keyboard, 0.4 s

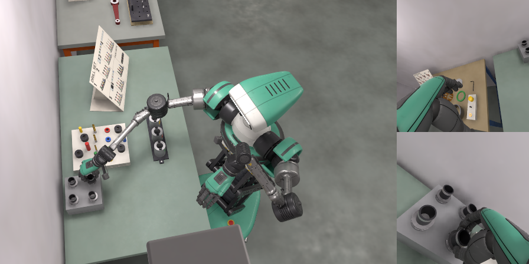R -396 1725 770, 0 100 1, -98 0 -21, 25, tips 15 25 124, 24 66 126, 6 65 125, -10 41 57, -22 41 52. L 147 1294 541, 0 100 0, 75 0 66, 96, tips 15 12 123, 21 -106 124, 4 -106 125, -13 -107 122, -28 -104 102. Base. Camera 1834, 7 85 52, 100 -8 0

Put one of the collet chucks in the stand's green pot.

R> d1 r11 x15 ring -1 1 0 little 0 1 -1
